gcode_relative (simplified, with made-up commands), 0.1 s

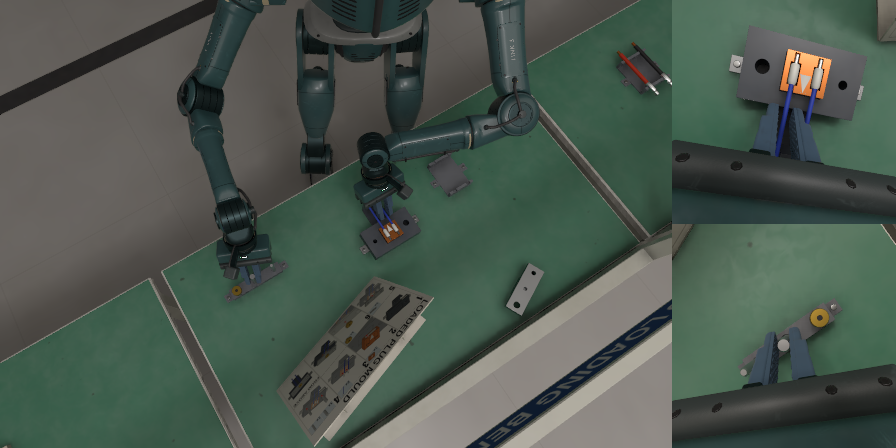R 604 -286 56, 43 5 -90, 11 -99 0, 14. L 447 32 34, 36 20 -91, 49 -87 0, 14. Base. Camera 806 -110 1117, -29 2 -96, 3 100 1

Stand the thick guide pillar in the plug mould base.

T1 G91 G1 X-0.6 Y2.1 Z14.5 A0.0 B0.0 C0.0 S0.0
T2 G91 G1 X3.3 Y5.2 Z10.4 A0.0 B0.0 C-1.3 S15.1
